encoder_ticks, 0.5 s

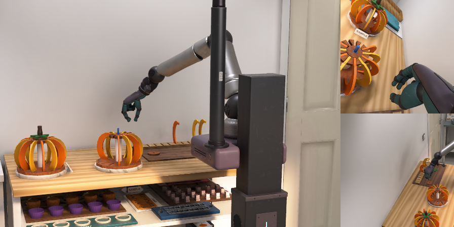R joints 6 45 40 83 -13 27 -42, 618 266 192, 16 -7 -99, 43 90 1, 15, tips 15 32 125, 24 61 126, 6 62 126, -10 40 66, -21 39 59. Torso joints 772. Base. Camera -1805 968 637, 93 -34 -17, -34 -94 0
2122,2557,2503,2993,1906,2350,1571,15,15,32,125,24,61,126,6,62,126,-10,40,66,-21,39,59,772,0,0,2048

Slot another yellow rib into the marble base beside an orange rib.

1987,2519,2207,2921,1925,2435,1985,14,15,32,125,24,61,126,6,62,126,-10,40,66,-21,39,59,772,0,0,2048
